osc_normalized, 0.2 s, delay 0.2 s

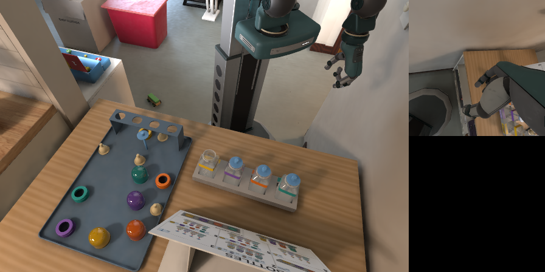R 395 0 295, -47 2 -88, 88 -4 -48, 32, tips 15 15 124, 16 79 125, 6 43 75. Base. Camera 787 -651 812, -54 27 -80, 43 90 2

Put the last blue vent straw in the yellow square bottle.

[0.000, 0.004, 0.001, 0.000, 0.000, 0.000, 0.33, 0.000, 0.000, 0.000, 0.000, 0.000, 0.000, 0.000, 0.000, 0.000, 0.025, 0.000, -0.004]
